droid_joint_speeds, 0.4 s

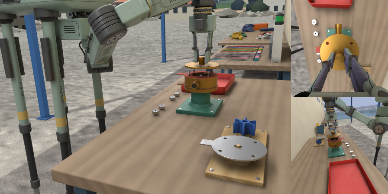R joints 55 112 -68 101 -63 106 -36, 667 12 196, 0 0 -100, 100 0 0, 26. Torso joints 580. Base. Camera 901 -967 350, -41 86 -29, 91 42 -5

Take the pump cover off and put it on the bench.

[-0.46, 0.05, -0.25, -0.82, -0.22, 0.11, -0.42, 0.89, 0.000, 0.000, 0.000, 0.000]
